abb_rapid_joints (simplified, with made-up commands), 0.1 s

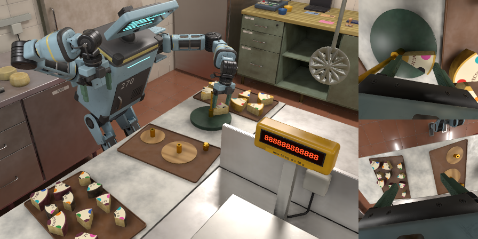R joints 35 123 15 109 131 -102 25, 320 -424 364, 0 0 -100, 0 100 0, 110. L joints 114 44 -95 94 99 -81 27, 521 214 72, -6 -15 -99, 36 92 -17, 81. Torso joints 442. Base. Camera 1279 -1204 1003, -50 68 -54, 81 58 -1
T_ROB_R: MoveAbsJ [34.8,123.1,14.7,109.3,130.8,-102.3,24.6], v10, fine, tool0;
T_ROB_R: g_MoveTo 110.0;
T_ROB_L: MoveAbsJ [113.6,43.8,-94.9,93.6,99.2,-81.4,27.5], v10, fine, tool0;
T_ROB_L: g_MoveTo 80.6;
Set_torso [441.7];
Set_base [0.0,0.0,0.0];

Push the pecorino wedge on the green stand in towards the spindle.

T_ROB_R: MoveAbsJ [34.9,123.1,14.7,109.2,130.8,-102.3,24.6], v10, fine, tool0;
T_ROB_L: MoveAbsJ [113.7,43.7,-94.9,93.8,99.3,-81.4,27.7], v30, fine, tool0;
T_ROB_L: g_MoveTo 80.5;
